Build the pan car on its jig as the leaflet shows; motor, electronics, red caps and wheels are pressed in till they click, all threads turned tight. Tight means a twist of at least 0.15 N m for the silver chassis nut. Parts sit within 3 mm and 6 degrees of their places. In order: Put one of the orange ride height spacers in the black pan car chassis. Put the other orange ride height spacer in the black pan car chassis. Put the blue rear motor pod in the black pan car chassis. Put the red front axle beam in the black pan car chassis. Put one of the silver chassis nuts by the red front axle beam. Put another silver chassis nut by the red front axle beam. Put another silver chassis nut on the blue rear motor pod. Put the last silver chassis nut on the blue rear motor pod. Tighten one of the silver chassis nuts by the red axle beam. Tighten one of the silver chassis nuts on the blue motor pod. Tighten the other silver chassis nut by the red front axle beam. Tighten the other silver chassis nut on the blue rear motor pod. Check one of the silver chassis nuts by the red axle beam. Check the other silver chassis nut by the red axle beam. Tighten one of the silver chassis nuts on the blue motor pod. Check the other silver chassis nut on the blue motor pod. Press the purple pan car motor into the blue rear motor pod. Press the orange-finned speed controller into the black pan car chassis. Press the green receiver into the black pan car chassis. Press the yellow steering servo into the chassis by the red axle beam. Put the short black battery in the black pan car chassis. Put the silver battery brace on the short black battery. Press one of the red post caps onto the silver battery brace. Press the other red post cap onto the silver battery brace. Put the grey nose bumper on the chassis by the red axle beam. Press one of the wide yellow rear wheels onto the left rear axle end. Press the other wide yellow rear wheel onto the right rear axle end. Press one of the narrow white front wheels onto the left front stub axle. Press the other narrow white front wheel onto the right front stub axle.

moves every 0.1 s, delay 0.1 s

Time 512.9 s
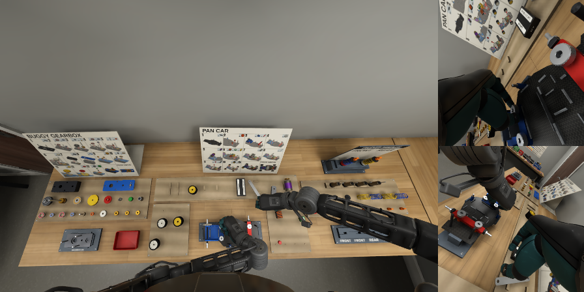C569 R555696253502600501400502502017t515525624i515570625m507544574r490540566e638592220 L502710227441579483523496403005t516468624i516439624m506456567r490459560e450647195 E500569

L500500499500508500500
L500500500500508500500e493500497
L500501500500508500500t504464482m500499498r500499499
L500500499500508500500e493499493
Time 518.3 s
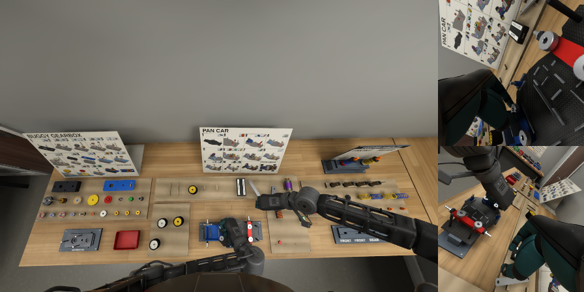C569 R555696253502600501400502502017t515525624i515570625m507544574r490540566e638592220 L502710227439579495503496400004t516467623i515438625m507456566r490459558e445647196 E500569

L502500500500508500500e494499492
L502500500500508499500
L502500500500508499500m499499499r500498499
L502500500500508500500
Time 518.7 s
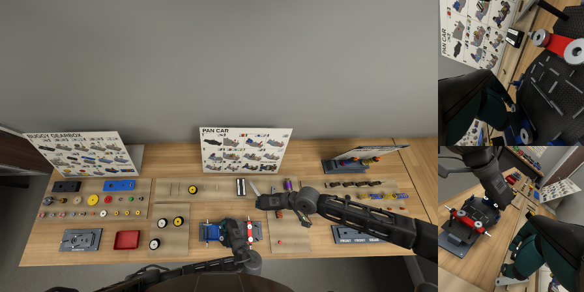C569 R555696253502600501400502502017t515525624i515570625m507544574r490540566e638592220 L502710227439579501493495400004t517467623i515438625m507456564r490458556e443647193 E500569

L502500500501508500500
L502500500500508499500
L502500500500506499500
Lt499467484
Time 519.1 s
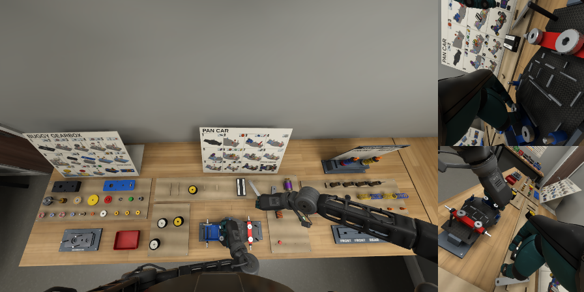C569 R555696253502600501400502502017t515525624i515570625m507544574r490540566e638592220 L502710227439579507483495402004t519466623i515438625m506455563r490457556e439647194 E500569

hold
hold
R507502505500507500500t500487500i500512500 Lt498483494i503520493
R515504509500515500500t500475500i500524500 Lt501500500i500501500
R523506513500522500500t500470500i500527500 Lt500502500i500498500
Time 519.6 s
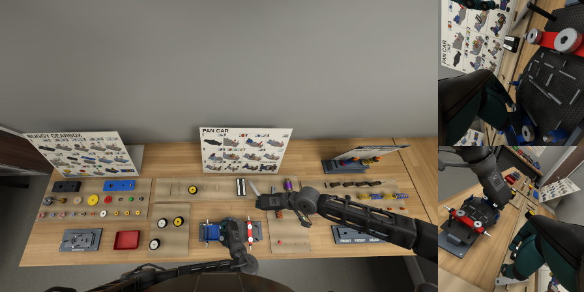C569 R555696253502600501400502505022t515522624i515572626m507544574r490540566e638592220 L502710227439579508482496402005t519466623i515438625m506455563r490457556e439647194 E500569

R526507516500526500500i500520499 Lt500504500i500497500
R526507516500527500500 L501497501t499506500i500494499m500500502r500501502
R524506515500526500500 L500492501t498507501m500500504r500501505
R523506514500525500500 L499489500i500497500m500501504r500501505
